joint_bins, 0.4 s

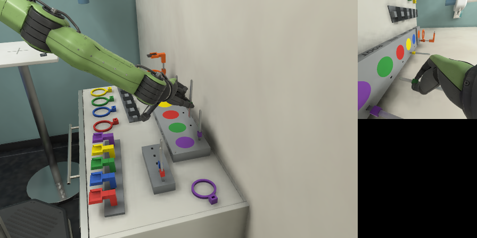R joints -25 66 31 51 4, 280 -764 123, 51 -62 -59, 78 63 1, 2, tips 16 34 124, 17 59 125, 7 45 63, -10 43 55. Torso joints 870. Base. Camera -514 -1034 602, 78 30 -54, 36 -93 0

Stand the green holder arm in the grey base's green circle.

127 129 128 129 129 0 128 128 128 128 128 128 128 128 128 128 128 128 110 128 128 128
